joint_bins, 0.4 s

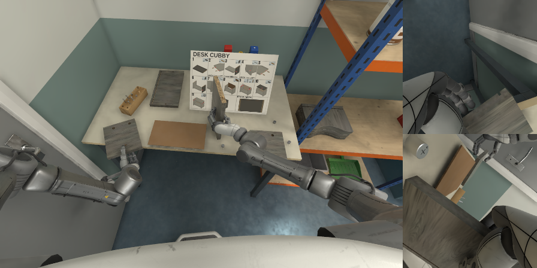R joints 19 34 -53 89 58 16 -111, 678 -128 929, 100 8 0, -8 100 -1, 11, tips 16 34 134, 25 61 135, 10 61 135, -10 61 131. L joints 45 41 -118 84 -15 -68 -33, 578 317 806, 95 30 0, 0 0 100, 45, tips 14 -20 134, 24 -82 136, 6 -81 135, -11 -82 132. Torso joints 899. Base. Head -5 56. Camera 126 -6 1586, 56 -5 -83, -9 -100 0

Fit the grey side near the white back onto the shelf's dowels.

128 128 128 128 128 128 128 1 129 128 128 128 128 128 128 128 128 128 128 128 128 128 128 128 128 128 128 78 129 124 128 128 136 128 128 133 128 128 134 128 128 128 128 128 128 128
